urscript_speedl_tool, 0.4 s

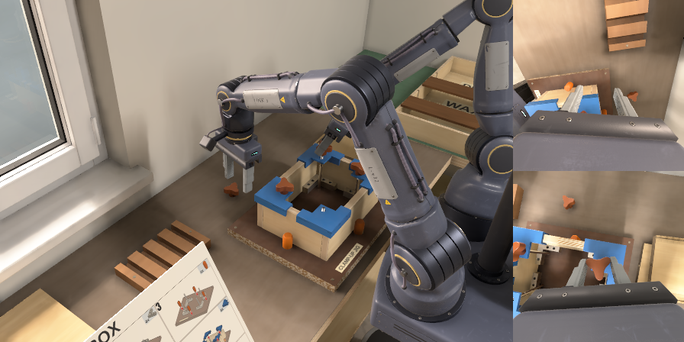R 182 751 1115, -40 90 17, 38 -1 93, 43. L -39 716 919, -1 100 1, -64 -1 76, 58. Base. Camera 908, 0 60 80, 100 -1 0

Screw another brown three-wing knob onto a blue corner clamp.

speedl(in_tool([-0.009, 0.000, 0.022, 0.00, 0.00, 0.00]), a=5) # right
rq_move(186) # right
speedl(in_tool([0.000, 0.000, 0.000, 0.00, 0.00, 0.00]), a=5) # left
rq_move(121) # left
set_base([0.000, 0.000, 0.000])
